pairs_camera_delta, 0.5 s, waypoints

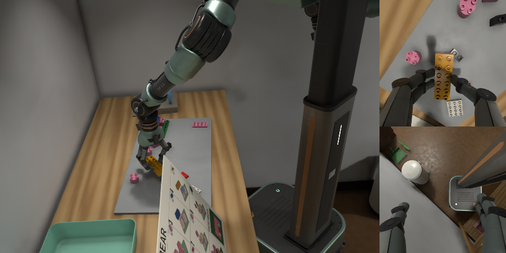R 588 -276 1526, 33 89 32, -69 46 -56, 126, tips 0 -75 146, 12 74 147, -12 74 147. L -121 125 1238, 6 84 54, 82 -35 45, 25, tips 0 22 145, 12 -20 146, -12 -20 146. Base. Camera 839, -7 -84 -54

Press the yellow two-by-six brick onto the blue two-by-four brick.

R: position x=+0 y=+0 z=+1 rotation rx=-0.1 ry=+0.0 rz=+0.0 middle middle_x=+0 middle_y=+0 middle_z=+0 | L: position x=-18 y=-126 z=+147 rotation rx=+1.7 ry=+21.3 rz=+13.8 grip=-14 thumb thumb_x=+0 thumb_y=-25 thumb_z=-11 index index_x=+0 index_y=+20 index_z=-7 middle middle_x=+0 middle_y=+20 middle_z=-8
